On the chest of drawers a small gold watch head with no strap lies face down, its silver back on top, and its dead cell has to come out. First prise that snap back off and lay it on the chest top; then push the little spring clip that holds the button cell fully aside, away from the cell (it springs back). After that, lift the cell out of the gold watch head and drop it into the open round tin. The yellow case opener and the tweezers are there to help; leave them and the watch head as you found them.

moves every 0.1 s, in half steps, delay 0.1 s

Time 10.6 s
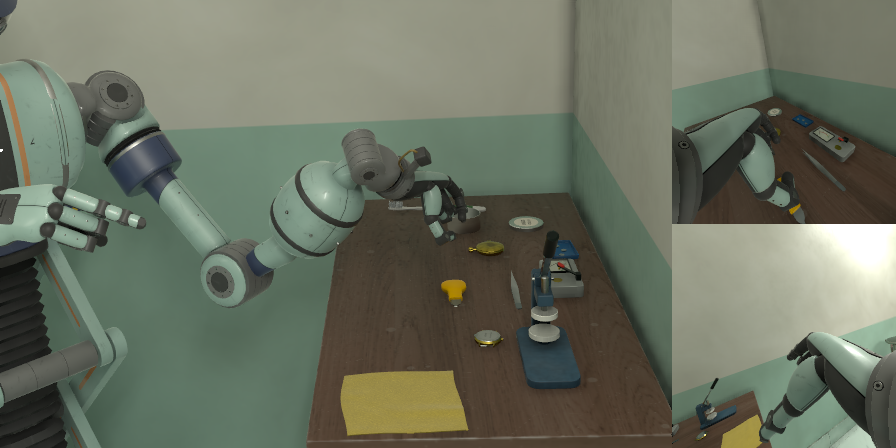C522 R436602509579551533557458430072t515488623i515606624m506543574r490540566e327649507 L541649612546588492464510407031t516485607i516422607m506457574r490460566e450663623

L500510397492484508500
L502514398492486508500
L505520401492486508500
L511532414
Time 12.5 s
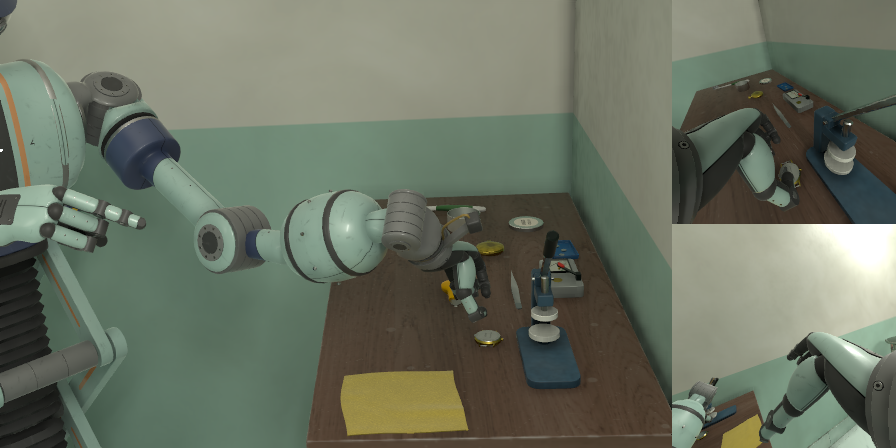C522 R436602509579551533557458430072t515488623i515606624m506543574r490540566e327649507 L546663574540591491478500402031t516485607i516422607m506457574r490460566e453640601

L497512505
L499534504
L499548504
L501542504
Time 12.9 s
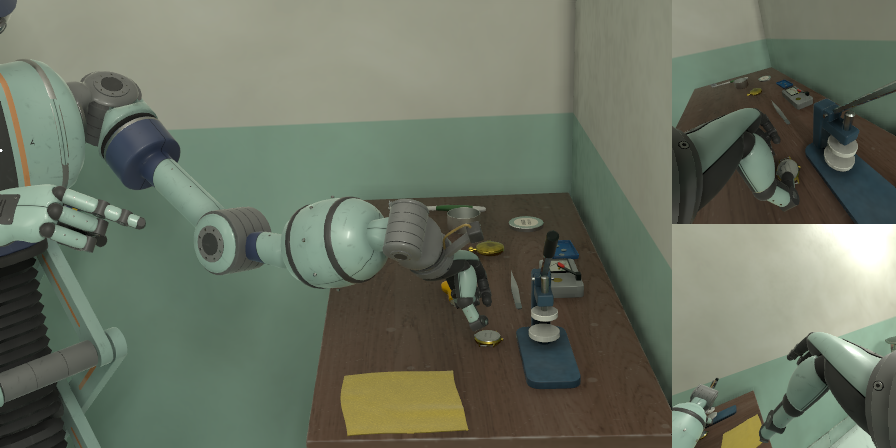C522 R436602509579551533557458430072t515488623i515606624m506543574r490540566e327649507 L547668574540591492478501402031t516485607i516422607m506457574r490460566e453640601

L499526504
L497510505
hold
hold
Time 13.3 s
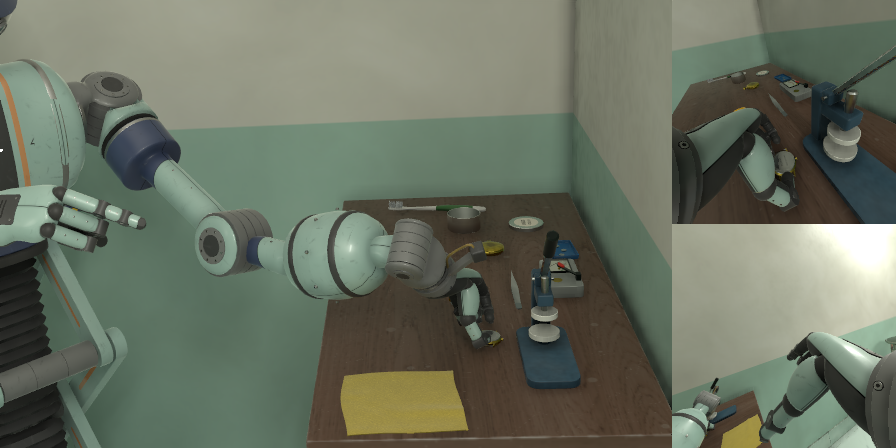C522 R436602509579551533557458430072t515488623i515606624m506543574r490540566e327649507 L547673574540591491478500402031t516485607i516422607m506457574r490460566e453641602

hold
L495498505
L495500505
L495504503
L495504503
L495502505
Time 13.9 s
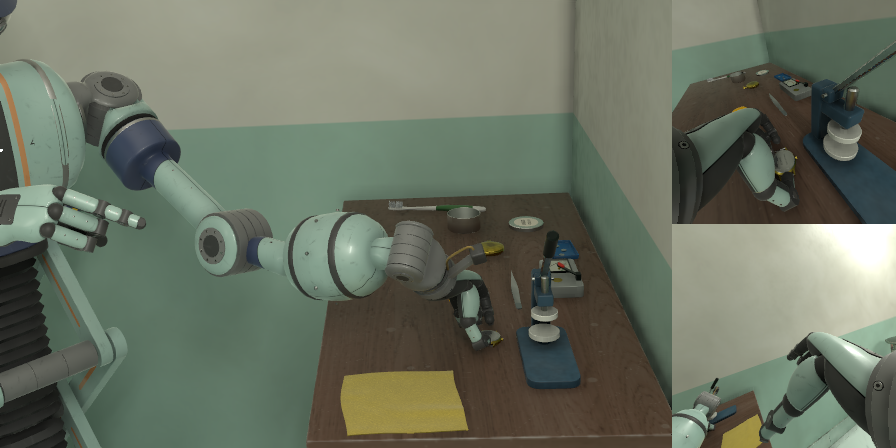C522 R436602509579551533557458430072t515488623i515606624m506543574r490540566e327649507 L547674574540591491478500402031t516485607i516422607m506457574r490460566e453642602

L495502505
L495504505
L495504505
L495504505
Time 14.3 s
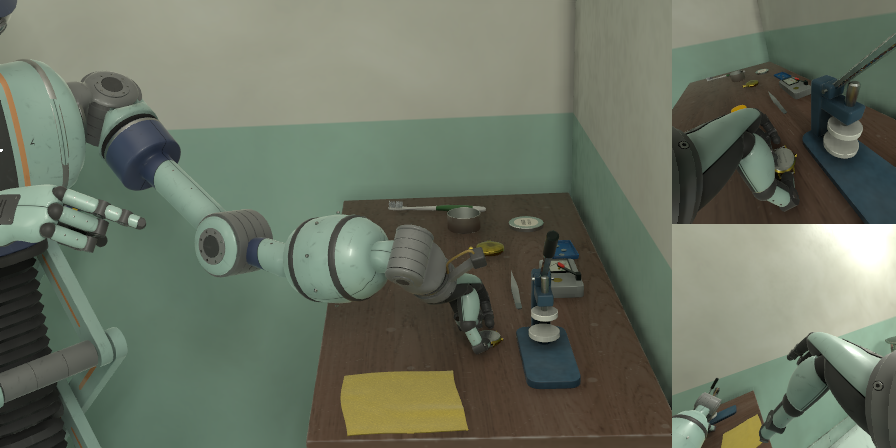C522 R436602509579551533557458430072t515488623i515606624m506543574r490540566e327649507 L547675574540591491478500402031t516485607i516422607m506457574r490460566e453642602

L495502505
L495496505
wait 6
Lt500496499i500504500
L495494503t501495499i501505500
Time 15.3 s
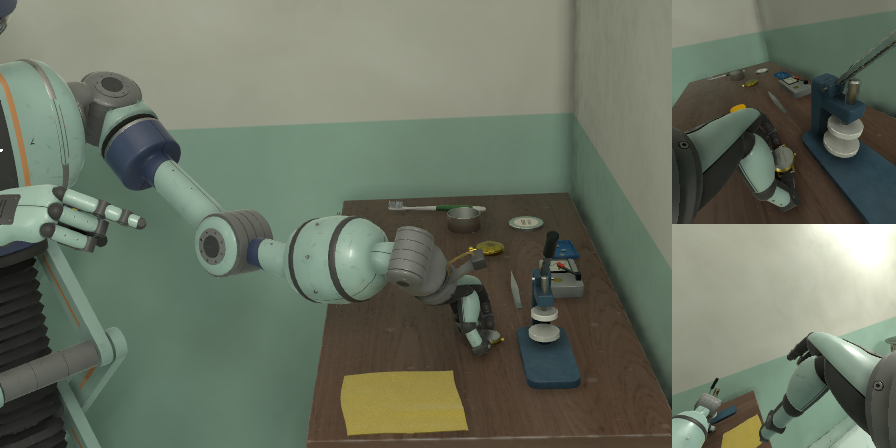C522 R436602509579551533557458430072t515488623i515606624m506543574r490540566e327649507 L547675574540591491478500402031t516485607i516422607m506457574r490460566e453642602

Li501505500
Lt500499500i500501500
Lt500495499i501505498m500500498r500500498
Lm500500497r500500497
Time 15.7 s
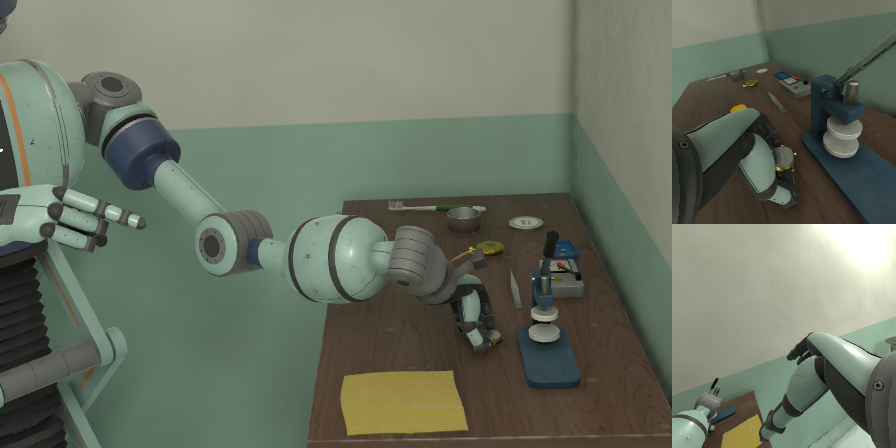C522 R436602509579551533557458430072t515488623i515606624m506543574r490540566e327649507 L547675573540591491478500402027t516482607i516425608m506457574r490460566e453642602

Lt500493499i501507498m500500497r500500497
Lm500500497r500500497
Lt500492498i500508498m500500497r500500497
Lt501491497i501509497m500500497r500500497
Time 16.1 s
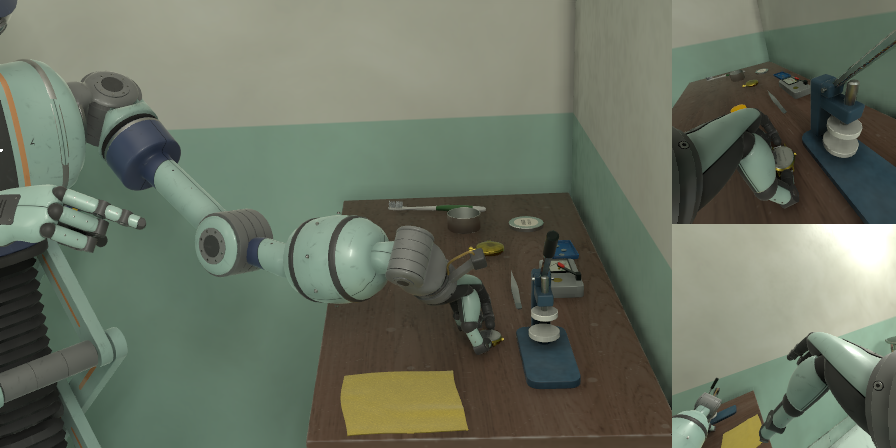C522 R436602509579551533557458430072t515488623i515606624m506543574r490540566e327649507 L547675573540591491478500402027t516482607i517425608m506456571r490460563e453642602

hold
Lt500490497i502510496m500500497r500499497
Rt500502501i500499501 L493494506
Rt500505501i500495501 L493474506500502500500i501511496m500500497r500499498
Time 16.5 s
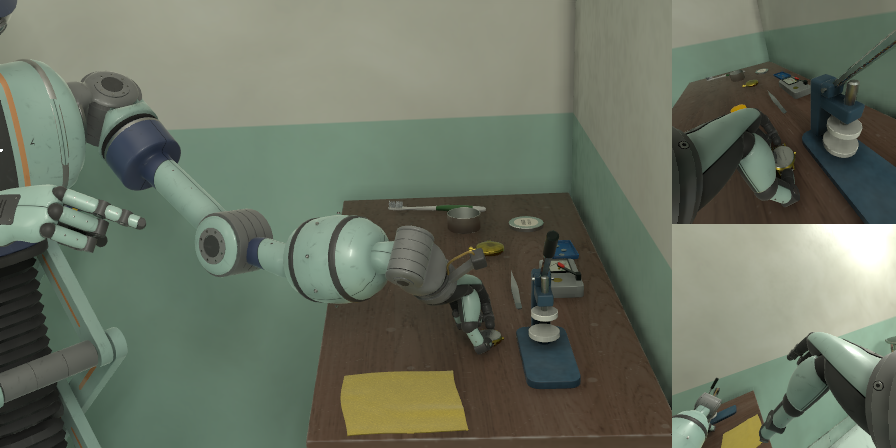C522 R436602509579551533557458430072t515488623i515606624m506543574r490540566e327649507 L547675573540591491478500402026t517481607i516424608m506456567r490459559e453642602

Rt500508501i500492501 L489454505500506500500
Rt500510501i500492501 L482460501500518500500m500499498r500499498
R497498503t500511501i500493499 L470482497500530500500
L464494495500536500500
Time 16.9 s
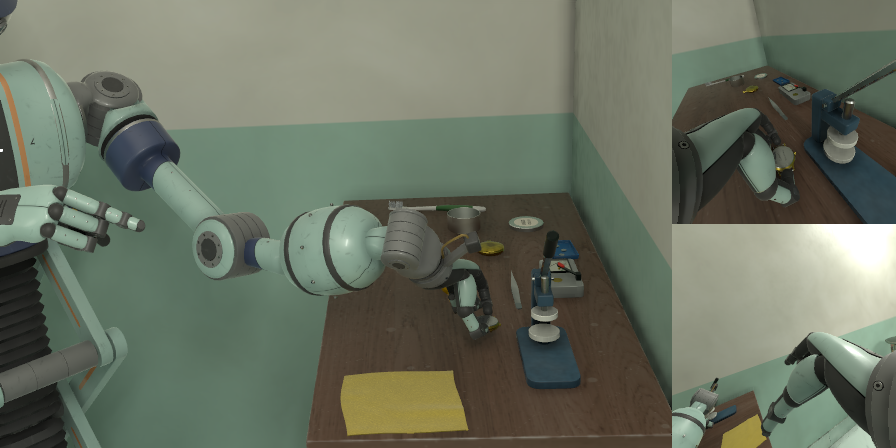C522 R436602509579551533557458430056t515497625i515592627m506543574r490540566e327649507 L545669573539591488470500405027t517481607i516424608m506456564r490458556e449647603

Ri500498497 L462494496500536500500
Rt500501497i500497493 L464494497500536500500e481540522
Rt500504493i500493489 L464496497500538500500e490538532
Rt500509487i500492486 L465496499500538500500e492534531
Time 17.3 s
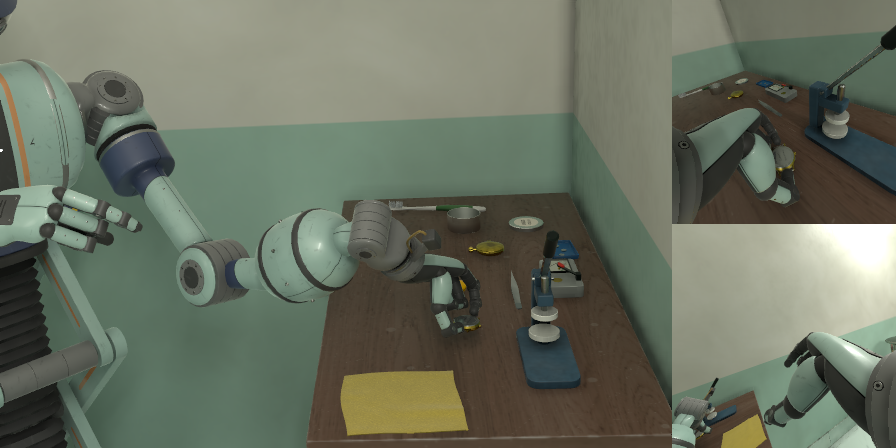C522 R436602509579551534557458430047t515504625i515588623m506543574r490540566e327649507 L539668572535591479449500414027t517481607i516424608m506455563r490458556e444656606

Rt500510484i499497492 L464494497500536500500e488528526
Rt500504491i501497494 L464494497500536500500e496526530
Rt499500498i500499499 L464494497500538500500e506524540
Rt500504500i501495499m500500499r500500499 L465496499501538502500e512520546
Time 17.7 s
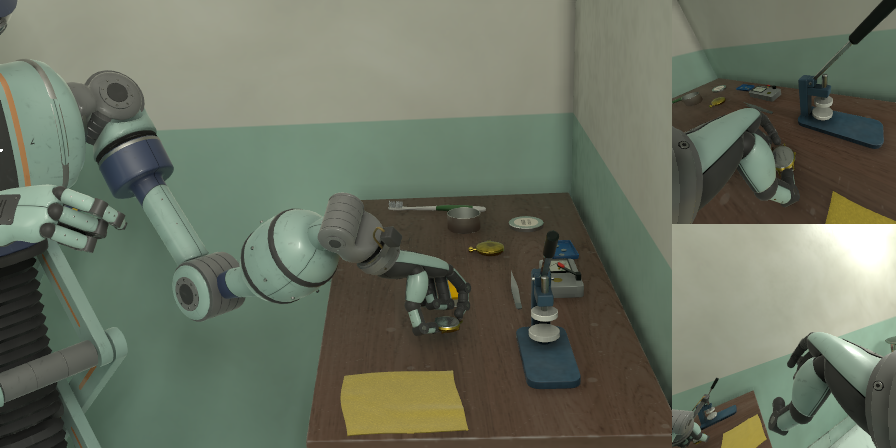C522 R436602509579551534557458430032t516514609i515580610m506543574r490540566e327649507 L531667570529591471428501431027t517481607i516424608m506455563r490458556e441665613

R502500506t500502498i500499499m500500501r500501500 L466496497499536502500e516516545
R510516514498498507500t500503500i500497499m500500499 L466496497498536501500e519512547
R523536525497494513500t500506499i501494497m500500497r500500497 L464498497500536500500e521510550
R537554538497492519500t501510498i502491496r500500497 L466496497500538500500e523504548
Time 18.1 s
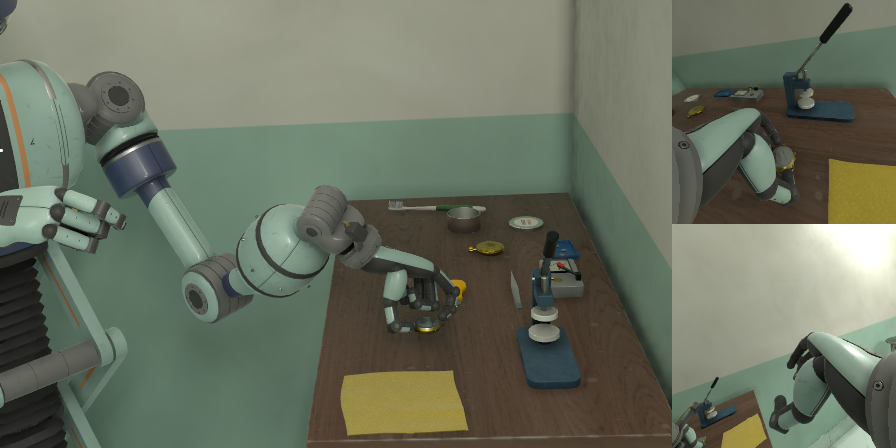C522 R437604511577554534559459431028t515517609i516576608m506544574r490541566e329649508 L523667569519591464411501455027t517481607i516424608m506455563r490458556e443671628

R546568548494490524500t501497498i500504500m500500502r500499501 L466496497501538502500e515504535
R551574553493490527500t500494499m500500503 L466496497499538502500e507504525
R553576550493490527500 L465494495499536502500
R553576552495490526500 L465496495500536500500
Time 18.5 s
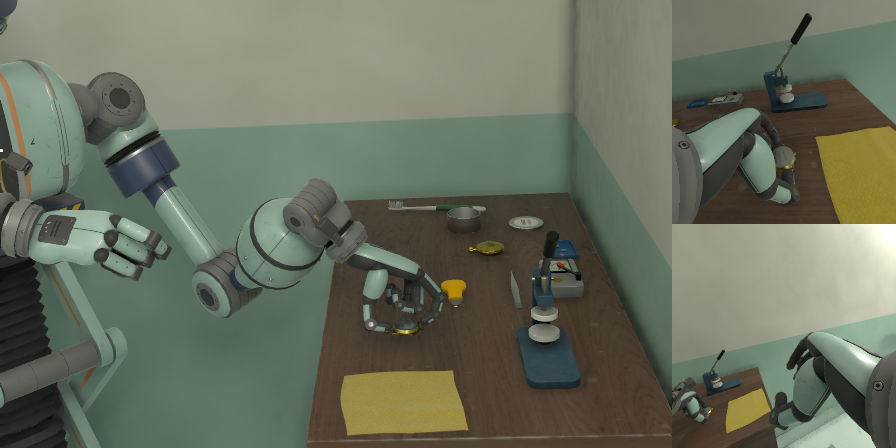C522 R446617518566565536569466436027t516518607i517576607m506543574r490540565e334649509 L517666568510591461403501478027t517481607i516424608m506455563r490458556e445672634

R551578553495490526500 L465496495500538500500
R551578553495488526500 L466496497500538500500
R554578554493488527500e563496527 L466494497499536502500
R554578554493490529500e566492530 L466494497499536502500t498490497i502511496m500499499r500499500
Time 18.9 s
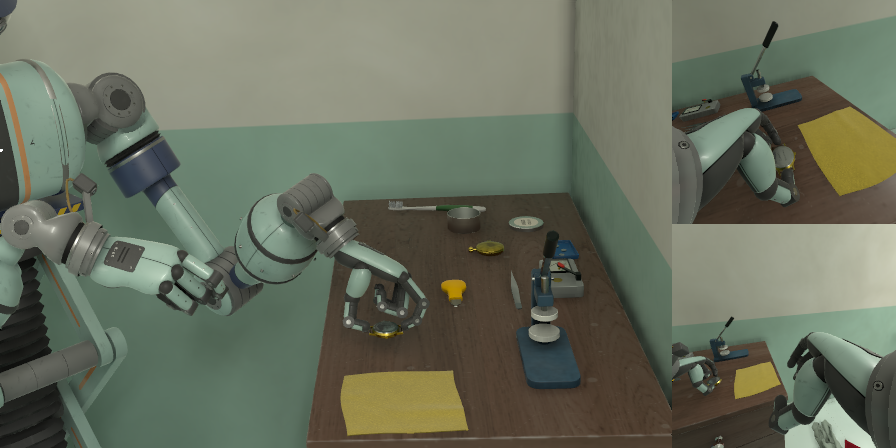C522 R458636530547579538580479444030t516516607i516578608m506544574r490540566e347648514 L508666566498591460400501508027t517481607i516424608m506455563r490458556e445674640

R554578554493490527500e562470515 L468496496500536500500
R551574551495490526500e556450502 L472504495500534500500
R545568544494492524500e556458510 L474514495500530500500
R536554536495492520500 L478522495498524501500
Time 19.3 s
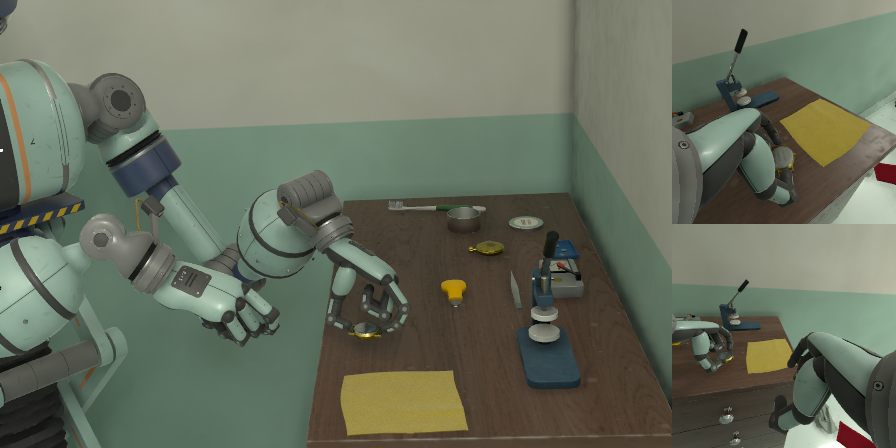C522 R468653541528589537587494450030t516516607i516578608m506544574r490540566e359641516 L502666565487591462405500532027t515481607i517424608m506454562r490457556e445675644

R527542530497494513500 L483530498499520502500
R513520517498498507500 L487528499501516502500
R502506508 L490522501500512500500
R498498501500500500500 L494510500
